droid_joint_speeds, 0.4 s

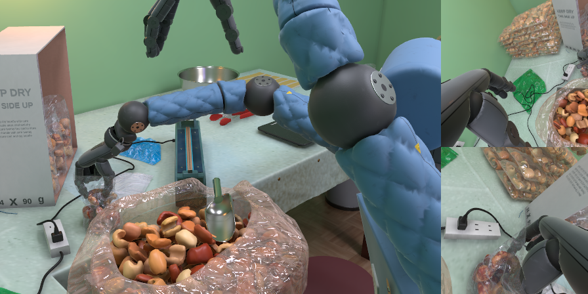R joints -54 138 62 67 85 -52 41, 767 -378 96, 0 0 -100, 98 -20 0, 16, tips 16 23 123, 25 68 125, 6 44 65, -13 42 58. L joints 157 -15 -61 35 77 -116 50, 494 -63 517, 0 0 -100, -100 0 0, 96, tips 17 13 122, 29 -106 123, 6 -107 125, -18 -107 121. Torso joints 159. Camera 433 668 672, 3 -92 -40, -100 -3 0

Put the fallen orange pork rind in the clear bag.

[-0.01, 0.00, 0.00, -0.01, 0.00, 0.01, -0.01, 0.98, 0.000, 0.000, 0.000, 0.000, 0.000, 0.000, 0.000, 0.000, 0.000, 0.000, 0.000, 0.000, 0.00, 0.00, 0.00, 0.00, 0.00, 0.00, 0.00, 0.00, 0.000, 0.000, 0.000, 0.000, 0.000, 0.000, 0.000, 0.000, 0.000, 0.000, 0.000, 0.000, 0.000]
